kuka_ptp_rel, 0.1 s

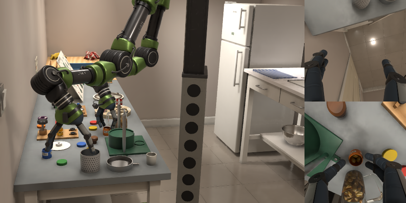R joints -53 11 74 39 -92 80, 287 169 49, 0 0 -100, 88 -47 0, 46, tips 0 -32 146, 12 31 147, -12 31 147. L joints 63 32 63 -38 -111 -72, 268 736 172, 0 0 -100, -100 0 0, 126, tips 0 75 145, 12 -74 147, -12 -74 147. Torso joints 811. Base. Camera -129 1826 665, 12 -95 -28, -99 -13 3

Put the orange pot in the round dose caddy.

R: PTP_REL {A1 0.05, A2 0.00, A3 -0.11, A4 0.00, A5 0.06, A6 -0.11}
R: GRIP(37.4)
R: SET_thumb({thumb_x 0.0, thumb_y 2.3, thumb_z 0.0})
R: SET_index({index_x 0.0, index_y -2.1, index_z 0.1})
R: SET_middle({middle_x 0.0, middle_y -2.1, middle_z 0.1})
